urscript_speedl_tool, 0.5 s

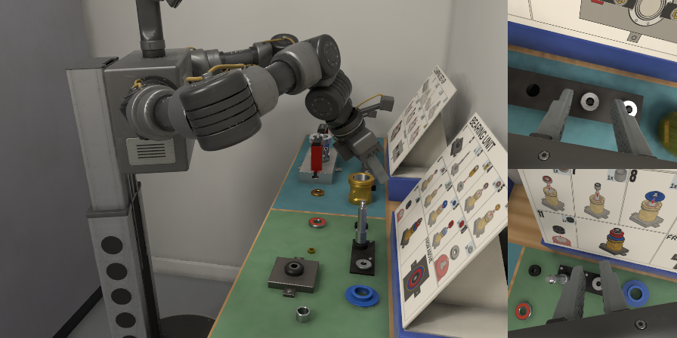R 245 364 847, 54 84 10, 19 0 -98, 19. L 354 536 1363, 48 87 -13, -25 0 -97, 45. Base. Camera 608, -1 37 93, 100 4 0

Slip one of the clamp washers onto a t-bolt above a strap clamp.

speedl(in_tool([0.000, 0.000, 0.000, 0.00, 0.00, 0.00]), a=5) # right
rq_move(212) # right
speedl(in_tool([-0.014, 0.000, 0.051, 0.00, 0.00, 0.00]), a=5) # left
rq_move(166) # left
set_base([0.000, 0.000, 0.000])
